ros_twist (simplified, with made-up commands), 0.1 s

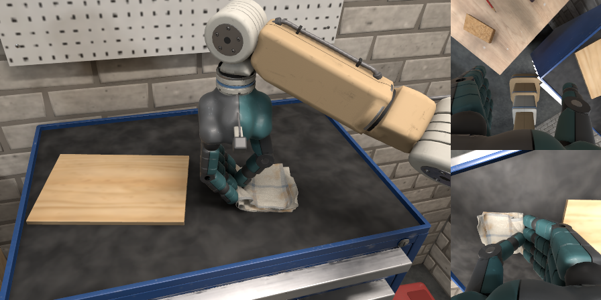R 461 -462 1004, -3 -3 -100, 85 52 -4, 0, tips 0 -14 181, 43 5 184, 14 5 184, -14 5 184, -43 5 184. L 653 -23 1134, 0 0 -100, 0 -100 0, 156, tips 0 97 180, 43 -93 183, 14 -93 183, -14 -93 183, -43 -93 183. Camera 230 3 1456, 38 -70 -61, -87 -50 4

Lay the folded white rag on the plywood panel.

right_twist: {linear: {x: 0.063, y: 0.036, z: 0.023}, angular: {x: 0.02, y: -0.24, z: 0.00}}
right_gripper: {position: 0.000}
right_thumb: {thumb_x: 0.000, thumb_y: 0.000, thumb_z: 0.000}
right_index: {index_x: 0.000, index_y: 0.000, index_z: 0.000}
right_middle: {middle_x: 0.000, middle_y: 0.000, middle_z: 0.000}
right_ring: {ring_x: 0.000, ring_y: 0.000, ring_z: 0.000}
right_little: {little_x: 0.000, little_y: 0.000, little_z: 0.000}
left_twist: {linear: {x: 0.000, y: 0.000, z: 0.000}, angular: {x: 0.00, y: 0.00, z: 0.00}}
left_gripper: {position: 0.156}
left_thumb: {thumb_x: 0.000, thumb_y: 0.000, thumb_z: 0.000}
left_index: {index_x: 0.000, index_y: 0.000, index_z: 0.000}
left_middle: {middle_x: 0.000, middle_y: 0.000, middle_z: 0.000}
left_ring: {ring_x: 0.000, ring_y: 0.000, ring_z: 0.000}
left_little: {little_x: 0.000, little_y: 0.000, little_z: 0.000}
